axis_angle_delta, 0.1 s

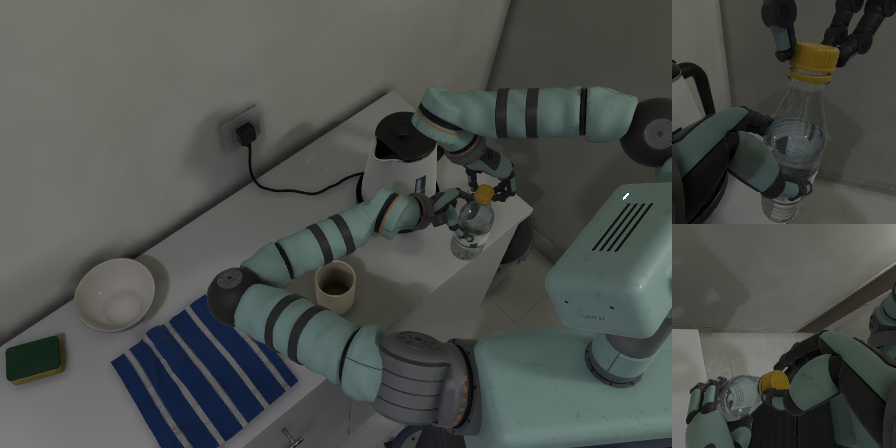R 409 51 262, 0 0 -100, -35 -94 0, 23, tips 14 21 104, 18 56 105, 3 57 105. L 410 52 151, -33 -70 -63, -90 43 -1, 52, tips 11 -8 104, 17 -72 105, 3 -72 105. Camera -175 359 1163, 51 -5 -86, -9 -100 0

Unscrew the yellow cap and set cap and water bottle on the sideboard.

right position: -0.1 0.0 0.2; rotation: -0.01 -0.02 1.00 25.0; gripper: 0.8; thumb: 0.0 2.8 -1.2; index: -0.1 -1.6 -0.6; middle: 0.1 -1.1 -0.4
left position: 0.0 0.0 0.1; rotation: 0.56 0.83 0.00 0.3; gripper: 3.7; thumb: 0.4 -2.6 -0.4; index: 0.0 1.7 -0.2; middle: 0.0 0.9 -0.1
